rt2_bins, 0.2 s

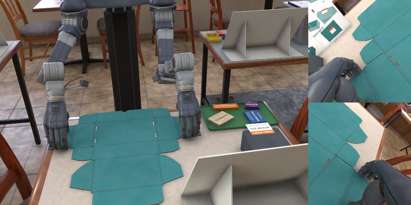R 654 -217 774, -12 0 -99, 99 1 -12, 71, tips 15 4 124, 21 91 125, 4 90 125, -12 90 122, -27 91 108. L 652 207 774, -11 0 -99, -99 -1 11, 71, tips 15 -4 124, 21 -90 125, 4 -91 125, -12 -90 122, -27 -91 108. Base. Camera 1588 31 1428, -86 7 -50, 10 99 -4

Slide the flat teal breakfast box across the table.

0 103 128 128 128 128 128 70 128 128 128 128 128 128 128 127 128 128 128 128 128 128 128 104 127 128 128 128 128 70 128 128 128 128 128 128 128 128 128 128 128 128 128 128 128 128 128 128
